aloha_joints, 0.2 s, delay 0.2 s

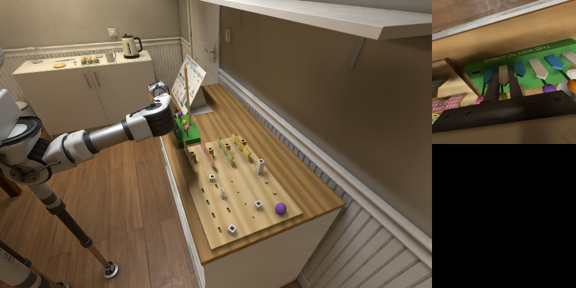R joints 5 100 -98 95 83 -81 91, 703 357 892, 28 -1 -96, 1 100 -1, 19. Torso joints 621. Base. Camera 561 -578 1498, 29 73 -62, 93 -37 1
[0.089, 1.739, -1.714, 1.659, 1.446, -1.421, 1.594, 0.17, 0.621, 0.000, 0.000, 0.000]

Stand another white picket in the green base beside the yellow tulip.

[0.089, 1.739, -1.714, 1.656, 1.446, -1.421, 1.592, 0.31, 0.621, 0.000, 0.000, 0.000]
